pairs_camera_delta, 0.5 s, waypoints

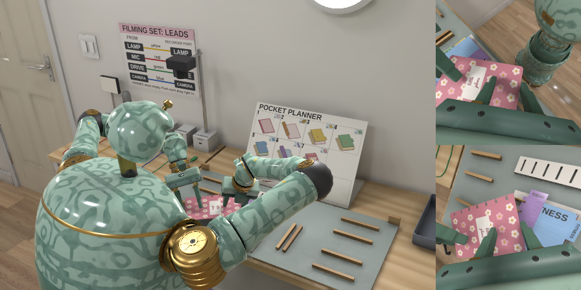R 53 189 1438, -16 60 79, 99 11 13, 49. L -86 201 1437, 28 95 -11, -96 29 8, 49. Base. Camera 1739, -7 -88 -48

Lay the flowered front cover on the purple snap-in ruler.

R: position x=+47 y=-6 z=+4 rotation rx=-1.9 ry=-22.5 rz=-11.4 grip=-2 | L: position x=+69 y=+16 z=-41 rotation rx=-1.1 ry=-21.0 rz=-12.7 grip=-2
